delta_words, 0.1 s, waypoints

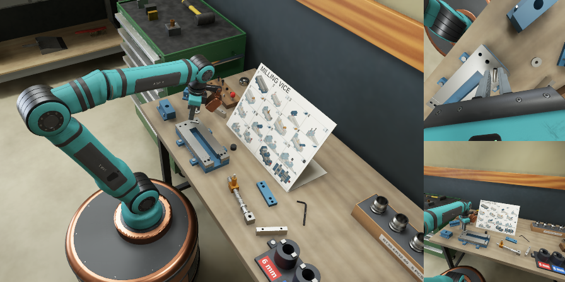R -74 937 1111, -18 98 0, 2 0 100, 17. Camera 1842, 1 70 72, 100 -1 0

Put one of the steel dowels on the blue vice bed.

R left 2 up 8 tipright 9
